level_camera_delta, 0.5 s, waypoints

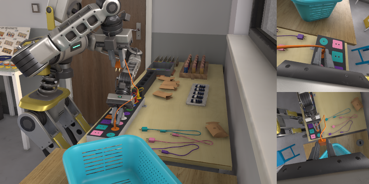R -70 224 908, 9 94 33, 96 0 -27, 22. L -96 504 1019, -19 68 -71, -96 0 26, 11. Base. Camera 1320, 0 34 94, 100 0 0

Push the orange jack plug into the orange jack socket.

R500500500500500500478 L501513502501500500489 B500500500
